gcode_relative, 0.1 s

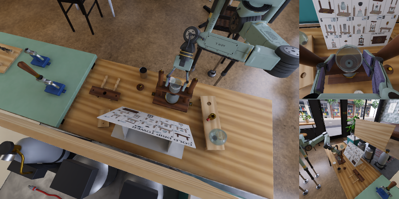R 662 -255 183, 72 -4 -70, -6 -100 0, 75. Base. Camera 1033 -248 843, -36 -15 -92, -32 95 -3

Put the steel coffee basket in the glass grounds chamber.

G91 G1 X-5.3 Y0.7 Z8.4
